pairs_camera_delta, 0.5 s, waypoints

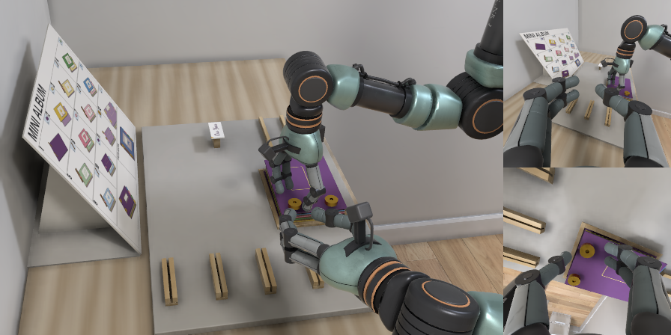R 81 48 1094, -3 81 59, -57 -50 65, 49, tips 0 -32 146, 12 33 147, -12 34 147. L 71 68 776, -46 -36 81, 89 -25 39, 23, tips 0 21 145, 12 -20 146, -12 -19 146. Base. Camera 1554, 3 -81 -59

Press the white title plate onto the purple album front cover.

R: position x=+0 y=-9 z=-7 grip=+4 thumb thumb_x=+0 thumb_y=-6 thumb_z=+2 index index_x=+0 index_y=+3 index_z=+2 middle middle_x=+0 middle_y=+3 middle_z=+2 | L: position x=+0 y=+1 z=-1 rotation rx=+0.1 ry=+0.0 rz=-0.1 grip=+1 thumb thumb_x=+0 thumb_y=+0 thumb_z=+0 index index_x=+0 index_y=+0 index_z=+0 middle middle_x=+0 middle_y=+0 middle_z=+0 | base forward=+0 left=+0 turn_left=+0.0
